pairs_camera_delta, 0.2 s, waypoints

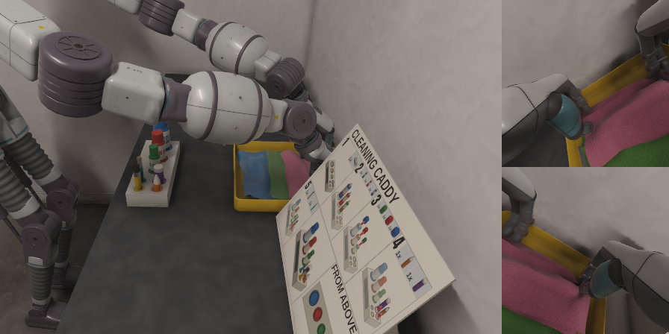R 193 70 997, -7 83 55, 100 4 6, 0, tips 22 49 153, 32 63 155, 7 62 154. L 183 -40 1161, -13 84 53, -99 -9 -10, 22, tips 21 -37 153, 30 -79 155, 6 -79 155. Base. Camera 611, 6 -84 -54

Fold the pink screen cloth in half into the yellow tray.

R: position x=+0 y=+2 z=+1 rotation rx=+0.0 ry=+0.0 rz=+0.1 thumb thumb_x=+4 thumb_y=+31 thumb_z=-15 index index_x=-3 index_y=-21 index_z=-10 middle middle_x=+0 middle_y=-9 middle_z=-5 | L: position x=+0 y=+3 z=+1 grip=-1 thumb thumb_x=+0 thumb_y=+0 thumb_z=+0 index index_x=+0 index_y=+0 index_z=-1 middle middle_x=+0 middle_y=+0 middle_z=+0 | base forward=+0 left=+0 turn_left=+0.0
